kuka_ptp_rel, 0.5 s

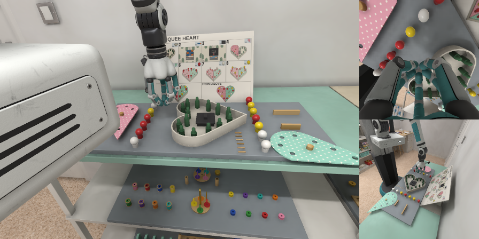R joints -12 44 108 -1 28 95, 547 102 901, 0 -1 -100, 15 -99 1, 14, tips 0 -17 145, 14 -5 143, 8 11 143, -9 12 143, -15 -5 143. Torso joints 799. Base. Camera 58 -228 1179, 75 42 -52, 45 -89 -8

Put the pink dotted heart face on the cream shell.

PTP_REL {A1 -12.97, A2 1.03, A3 -1.66, A4 0.84, A5 0.81, A6 20.95}
GRIP(26.4)
SET_thumb({thumb_x 0.0, thumb_y -3.2, thumb_z 1.5})
SET_index({index_x 4.1, index_y -1.6, index_z 2.2})
SET_middle({middle_x 3.2, middle_y 4.3, middle_z 2.3})
SET_ring({ring_x -1.8, ring_y 4.4, ring_z 2.2})
SET_little({little_x -3.3, little_y -1.4, little_z 2.0})
